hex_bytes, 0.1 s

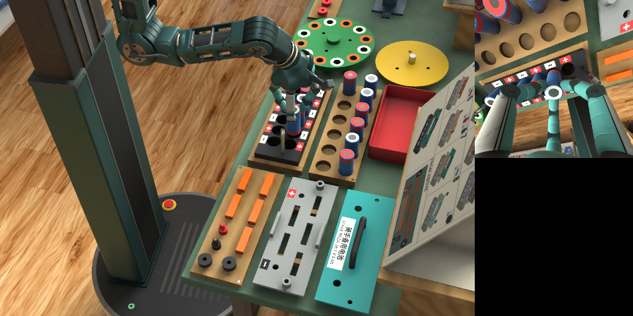R 51 1006 1058, 0 100 0, -94 0 -35, 26, tips 0 -21 152, 18 11 152, -18 10 153. Base. Camera 1114, -6 74 67, 100 8 0

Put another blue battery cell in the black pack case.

7FF7F3818800800800ED3800800800800800800800800800800800800
